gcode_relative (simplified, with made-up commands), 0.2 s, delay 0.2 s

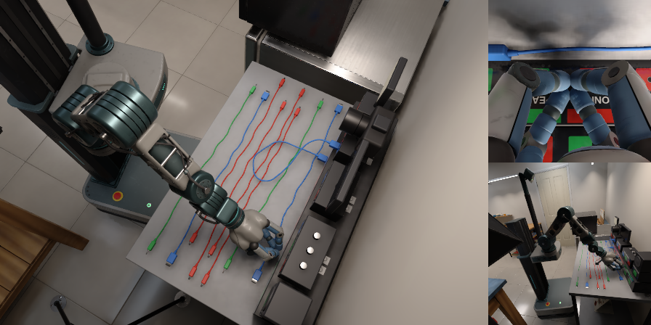R 640 -299 46, 71 -15 -69, 62 59 52, 5, tips 0 -12 156, 13 0 156, 0 13 156, -13 0 156. Base. Camera 588 -470 1035, -9 37 -93, 96 27 2

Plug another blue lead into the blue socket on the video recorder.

G91 G1 X2.1 Y-0.5 Z-9.8 A0.0 B0.0 C0.0 S0.0
M100 (thumb) 0.0 -3.5 3.2
M100 (index) 6.6 0.0 4.3
M100 (middle) 0.0 6.5 4.2
M100 (ring) -7.3 0.0 4.1
